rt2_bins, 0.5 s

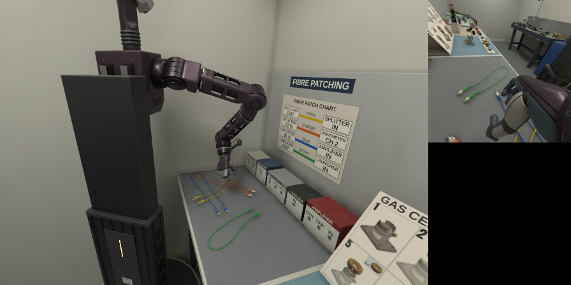R 154 -377 116, -3 -46 -89, -97 21 -7, 26, tips 13 12 92, 13 65 91, 5 37 63, -8 34 56, -18 32 50. Base. Camera -638 -478 576, 92 22 -34, 24 -97 1

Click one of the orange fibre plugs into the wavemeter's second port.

0 189 92 87 127 141 162 204 128 130 128 128 125 128 128 128 128 128 128 128 128 128 128 128 128 128
